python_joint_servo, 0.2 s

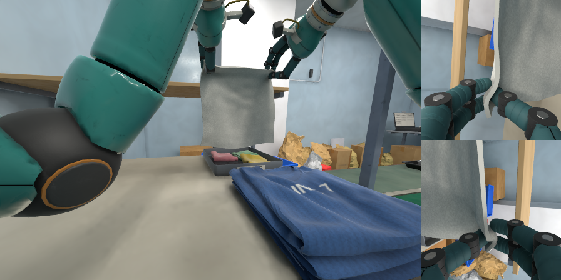R joints 70 44 2 118 35 -95 24, 624 -239 375, 90 14 -41, 40 8 91, 0, tips 0 -8 143, 12 7 145, -12 8 145. L joints 84 -5 -17 108 -19 -106 32, 584 -43 372, 92 -8 -38, -39 -8 -92, 0, tips 0 6 147, 12 -7 147, -12 -7 147. Torso joints 424. Base. Head -6 9. Camera 194 -9 236, 98 -10 -15, -10 -99 0
right.servo_j([1.223, 0.770, 0.037, 2.055, 0.611, -1.659, 0.420])
right.gripper.move(0.000)
right.move_thumb(0.000, -0.008, 0.143)
right.move_index(0.012, 0.007, 0.145)
right.move_middle(-0.012, 0.008, 0.145)
left.servo_j([1.468, -0.087, -0.300, 1.878, -0.332, -1.852, 0.561])
left.gripper.move(0.000)
left.move_thumb(0.000, 0.006, 0.147)
left.move_index(0.012, -0.007, 0.147)
left.move_middle(-0.012, -0.007, 0.147)
torso.move(0.424)
base.move(0.000, 0.000, 0.000)
head.move(-0.101, 0.150)

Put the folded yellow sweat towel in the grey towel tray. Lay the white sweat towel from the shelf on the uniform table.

right.servo_j([1.223, 0.770, 0.037, 2.057, 0.610, -1.661, 0.421])
right.move_thumb(0.000, 0.001, 0.139)
right.move_index(0.012, 0.001, 0.142)
right.move_middle(-0.012, -0.001, 0.141)
left.servo_j([1.468, -0.087, -0.300, 1.880, -0.332, -1.854, 0.560])
left.gripper.move(0.001)
left.move_thumb(0.000, -0.013, 0.137)
left.move_index(0.012, 0.007, 0.141)
left.move_middle(-0.012, 0.008, 0.141)
base.move(-0.008, 0.027, 0.077)
